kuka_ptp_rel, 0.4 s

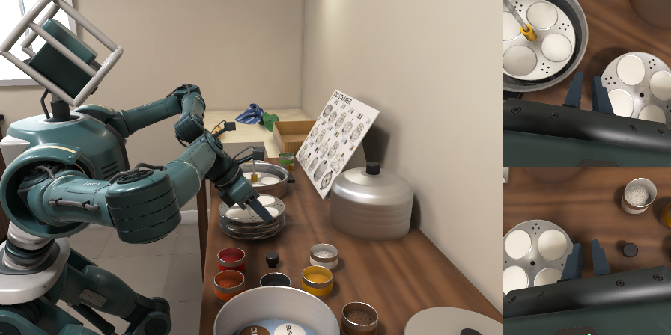R joints 110 53 -102 129 -114 74 75, 470 -173 909, 61 6 -79, 9 -100 0, 16. L joints 104 23 -94 121 -115 93 102, 449 45 909, 62 5 -79, 9 -100 0, 16. Torso joints 248. Base. Camera 293 -973 1315, 17 93 -34, 98 -19 -2

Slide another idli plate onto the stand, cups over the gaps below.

R: PTP_REL {A1 -1.19, A2 -0.58, A3 -2.65, A4 0.99, A5 -3.98, A6 -0.94, A7 3.05}
L: PTP_REL {A1 -1.86, A2 -0.77, A3 -1.77, A4 -0.06, A5 -2.62, A6 -0.81, A7 1.33}
